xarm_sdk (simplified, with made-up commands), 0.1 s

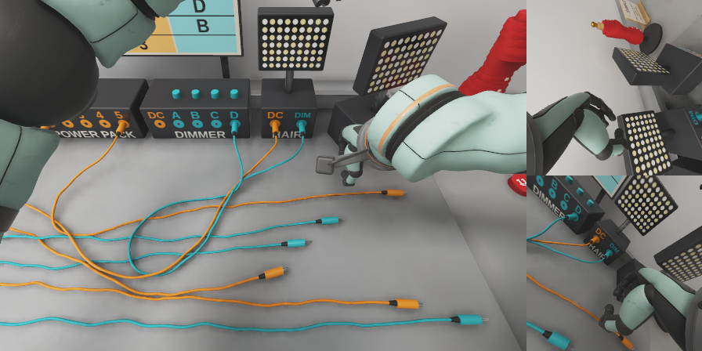R 508 -136 875, 0 0 -100, 100 -6 0, 10, tips 15 23 90, 14 56 92, 6 37 63. L 658 -96 1070, 45 36 -82, -62 79 0, 9, tips 15 -24 91, 15 -54 92, 6 -36 62. Base. Head 0 34. Camera 245 -3 1202, 61 0 -79, 0 -100 0
right.set_servo_cartesian([508.2, -136.1, 875.0, 180.0, -0.2, 86.7])
right.set_gripper_position(109)
right.move_thumb(14.9, 23.2, 90.2)
right.move_index(14.5, 55.6, 91.7)
right.move_middle(5.7, 36.8, 62.6)
left.set_servo_cartesian([657.6, -96.2, 1069.7, 179.8, 35.0, -141.9])
left.set_gripper_position(91)
left.move_thumb(14.8, -24.1, 90.9)
left.move_index(14.9, -54.4, 91.7)
left.move_middle(5.6, -36.2, 62.3)
base.move(0.0, 0.0, 0.0)
head.move(-0.1, 33.9)

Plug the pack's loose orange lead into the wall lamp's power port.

right.set_servo_cartesian([508.2, -135.5, 875.0, 180.0, -0.1, 86.7])
right.set_gripper_position(113)
right.move_thumb(14.8, 23.4, 90.2)
right.move_index(14.4, 55.5, 91.7)
right.move_middle(5.7, 36.9, 62.7)
left.set_servo_cartesian([657.6, -95.1, 1069.9, 179.9, 34.9, -141.9])
left.set_gripper_position(93)
left.move_thumb(14.7, -24.2, 90.9)
left.move_index(14.9, -54.6, 91.8)
left.move_middle(5.6, -36.2, 62.4)
base.move(0.0, -52.4, 0.0)
head.move(-0.3, 33.8)
